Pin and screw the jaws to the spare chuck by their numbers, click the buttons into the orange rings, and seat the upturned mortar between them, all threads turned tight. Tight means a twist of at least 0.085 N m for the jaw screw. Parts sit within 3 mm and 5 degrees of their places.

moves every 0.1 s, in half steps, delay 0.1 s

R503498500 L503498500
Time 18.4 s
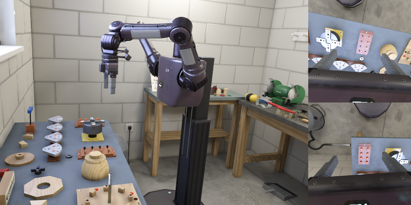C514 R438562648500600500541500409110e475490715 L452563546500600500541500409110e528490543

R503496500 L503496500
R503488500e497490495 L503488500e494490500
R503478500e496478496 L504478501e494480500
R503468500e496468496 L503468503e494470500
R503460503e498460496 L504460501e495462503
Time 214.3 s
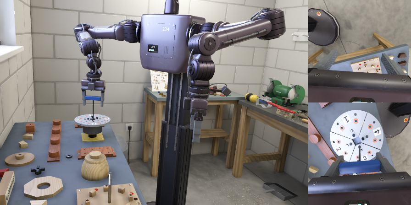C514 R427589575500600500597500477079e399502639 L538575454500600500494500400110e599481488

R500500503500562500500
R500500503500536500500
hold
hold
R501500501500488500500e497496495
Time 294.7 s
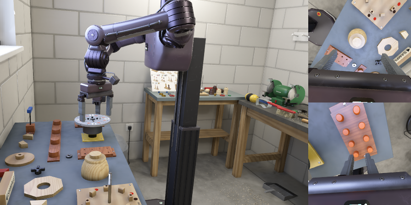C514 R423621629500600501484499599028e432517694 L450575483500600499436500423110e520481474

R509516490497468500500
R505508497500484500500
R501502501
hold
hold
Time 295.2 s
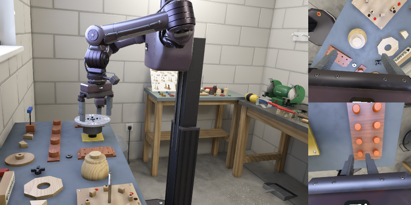C514 R424624627500600500469499595028e431518692 L450575483500600500436500423110e520481474

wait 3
R500500503
hold
hold
R502498504
hold
R501504501
R501514501499500499500
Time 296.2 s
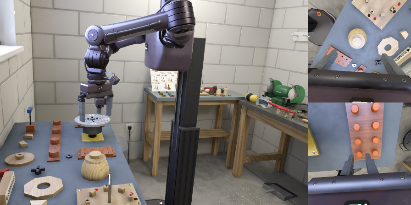C514 R424624628500600500469500595028e432518692 L450575483500600500436500423110e520481474

R500520503
R500522503
R501520501
R504516501
R501508501
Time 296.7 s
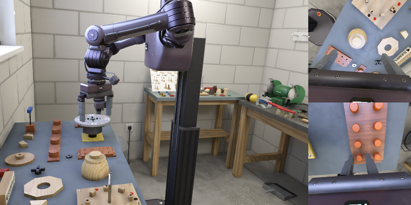C514 R424629628500600500469500595028e432520691 L450575483500600500436500423110e520481474

R501502501
hold
hold
R501498501500500500472
hold
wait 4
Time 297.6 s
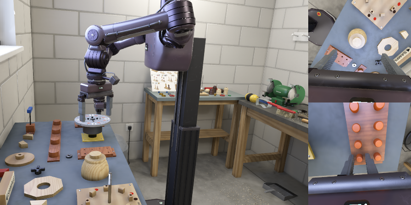C514 R424630628500600500469500595020e432521691 L450575483500600500436500423110e520481474

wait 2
R503498503
R503484503
R501464501
R501444493
R502430483
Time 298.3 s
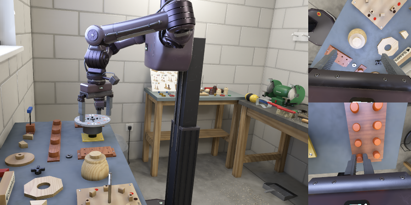C514 R424626628500600500469500595016e432519692 L450575483500600500436500423110e520481474

R502424462
R502428440
R501438423e458474430
R502448413e451456411
R502460408e454448398
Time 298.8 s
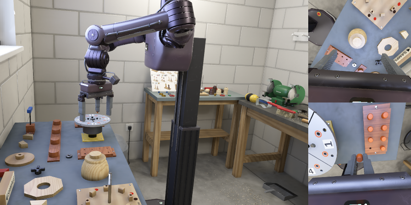C514 R424607615500600500469500595016e426513684 L450575483500600499436500423110e520481474

R502468408e467458396
R502474405e480478402
R503482404e490484397
R503490404e497482398
R502498405499500501500e506492401
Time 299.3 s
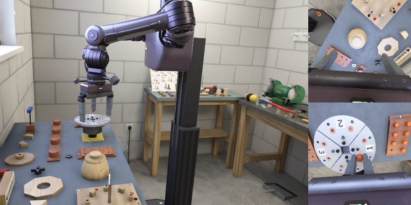C514 R424599585501600500469500595016e418502650 L450575483500600500436500423110e520481474

R502506411
R501514423
R501520450
R502522477
R501514493
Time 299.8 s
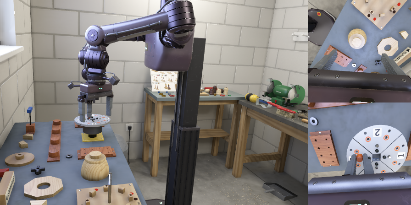C514 R424603565500600500469500595016e421505633 L450576482500600500436500423110e520481474

hold
hold
hold
R503504503
R503510503
